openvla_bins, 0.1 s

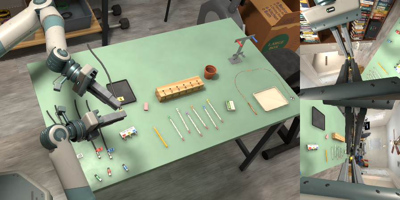R -102 55 1151, 71 -21 67, 51 -51 -70, 11. L -121 18 1165, 79 61 4, -41 48 77, 10. Camera 2071, 11 -59 -80

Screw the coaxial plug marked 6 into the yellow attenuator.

128 128 128 128 128 128 0 128 128 128 127 129 127 100
